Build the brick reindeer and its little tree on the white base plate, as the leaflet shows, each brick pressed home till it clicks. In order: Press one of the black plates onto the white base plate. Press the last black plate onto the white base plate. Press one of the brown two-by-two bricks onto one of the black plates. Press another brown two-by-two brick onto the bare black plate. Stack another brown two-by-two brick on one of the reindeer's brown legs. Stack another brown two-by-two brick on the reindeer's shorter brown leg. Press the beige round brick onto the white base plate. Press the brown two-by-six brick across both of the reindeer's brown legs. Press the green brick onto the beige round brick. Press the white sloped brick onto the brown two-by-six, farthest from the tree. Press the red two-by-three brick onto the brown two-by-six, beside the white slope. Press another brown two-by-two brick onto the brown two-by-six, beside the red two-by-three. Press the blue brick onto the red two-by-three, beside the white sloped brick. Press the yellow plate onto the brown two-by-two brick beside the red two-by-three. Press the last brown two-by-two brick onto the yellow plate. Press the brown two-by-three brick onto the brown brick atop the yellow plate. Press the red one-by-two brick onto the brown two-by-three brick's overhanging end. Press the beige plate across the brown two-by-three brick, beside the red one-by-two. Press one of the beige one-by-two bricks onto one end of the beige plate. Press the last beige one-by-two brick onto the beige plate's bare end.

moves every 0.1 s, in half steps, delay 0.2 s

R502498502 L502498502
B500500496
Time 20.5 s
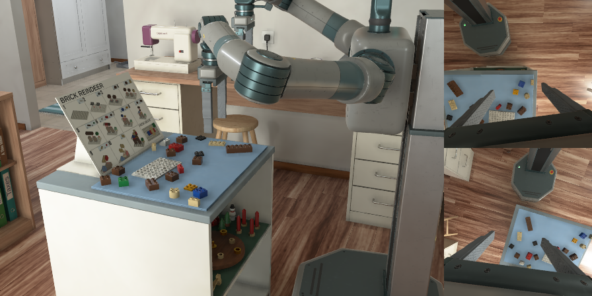C521 R516592694500600500475500403128e561538765 L492613585500600500474500403128e520559506

B500500485
B500500471
B500500457
B500500445
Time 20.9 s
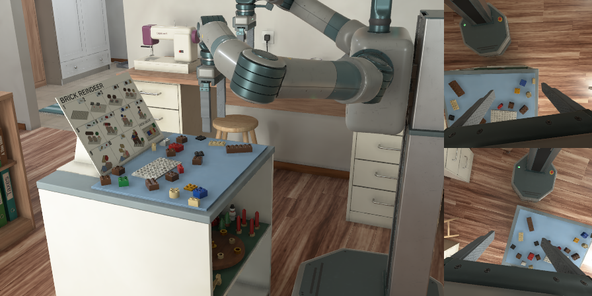C521 R518592697501600500472501404128e563538766 L490613589500600500471500404128e518559508

B500500436
B500500430
B500500426
B500500426
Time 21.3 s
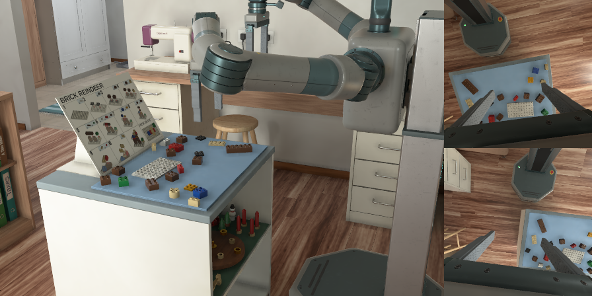C521 R531592716501600500456500410128e585538775 L485613613500600500455500410128e500559527

B500500430
B500500436
B500500445
B500500456
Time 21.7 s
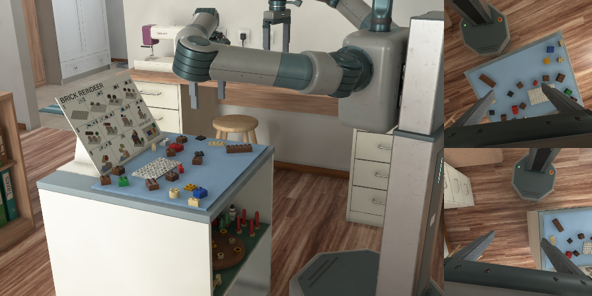C521 R551592735500600500438500422128e617538781 L485613644500600500438500422128e481559557

L502498498 B500500470
B500500485
hold
hold
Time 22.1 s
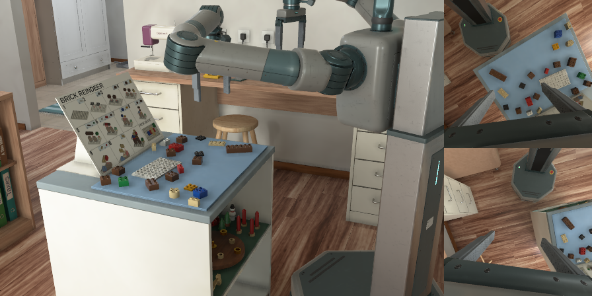C521 R564592743500600500429500429128e637538782 L488613661500600500429500430128e473559578

hold
hold
L497520505500508500460
L487546508500516502460
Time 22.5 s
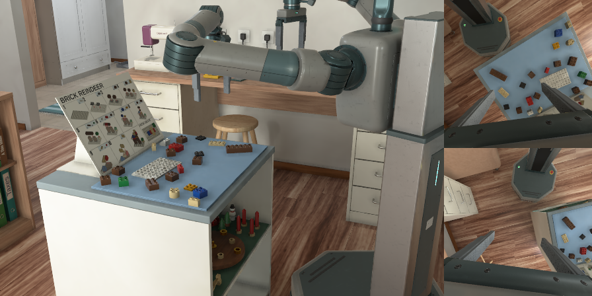C521 R564592743501600500429500429128e638538782 L488613661500600500429500430128e472559579

L478578512500526502460
L470596516500530500460
L469608518500534500460
L469612518500534500481e492546512
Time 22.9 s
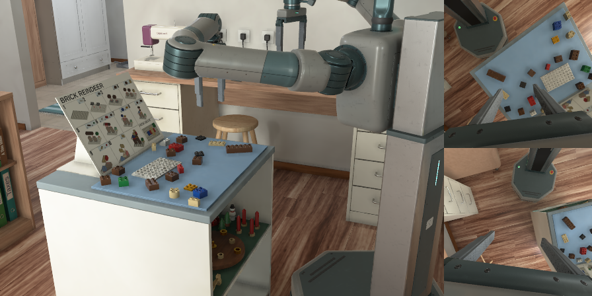C521 R564592743501600500429500429128e638538782 L484623663500600500421500439053e471565580

L469612518500536502500
L469612518500536502500
L471606518502536502500
L474600515502534502500
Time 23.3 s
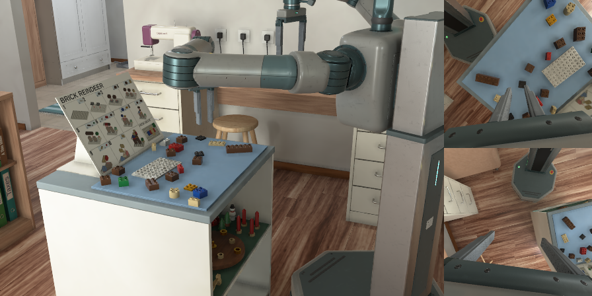C521 R564592743501600500429500429128e638538782 L479640666501600499411500454034e470570581

L480582512502530502500
L485564509500524502500
L493538505500516502500
hold
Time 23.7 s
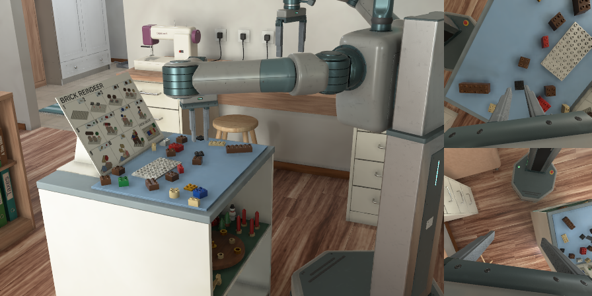C521 R564592743501600500429500429128e638538782 L474658668500600500404500474034e469579584

hold
hold
hold
hold
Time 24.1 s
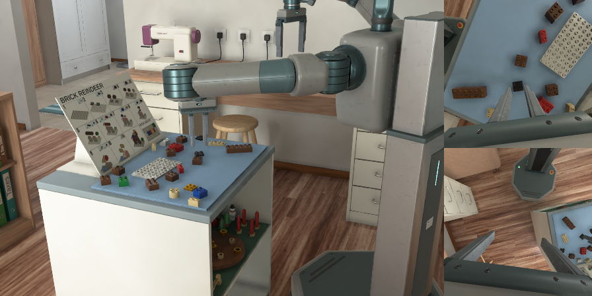C521 R564592743501600500429500429128e638538782 L474660669500600500403500477034e469580585

hold
L504494501
hold
hold
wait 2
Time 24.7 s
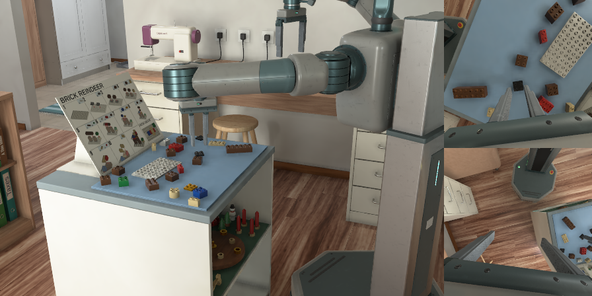C521 R564592743501600500429500429128e638538782 L474660669500600500403500477034e469580585

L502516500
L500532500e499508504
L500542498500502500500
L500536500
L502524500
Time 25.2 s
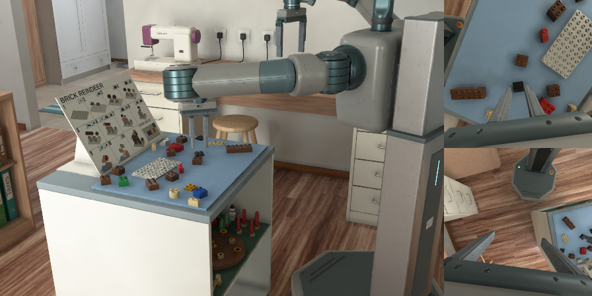C521 R564592743501600500429500429128e638538782 L474663669500600500403500477034e469581585

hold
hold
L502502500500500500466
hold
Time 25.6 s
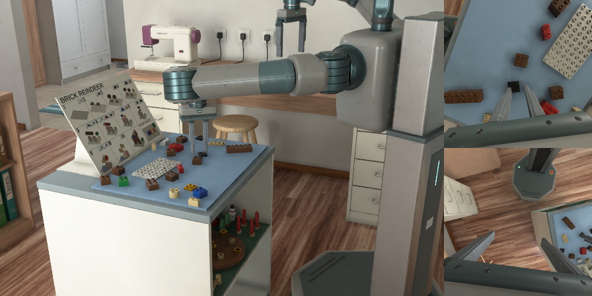C521 R564592743501600500429500429128e638537782 L474667669500600500403500478034e469583586

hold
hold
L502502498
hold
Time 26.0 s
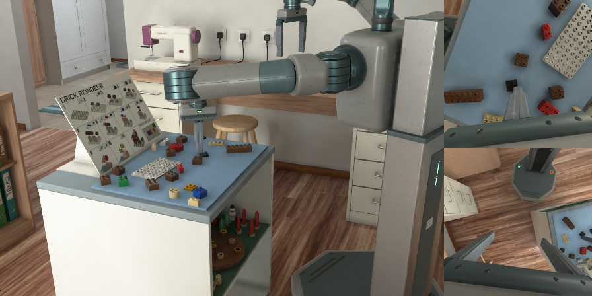C521 R564592743500600500429500429128e638538782 L474667669500600500403500478000e469583586

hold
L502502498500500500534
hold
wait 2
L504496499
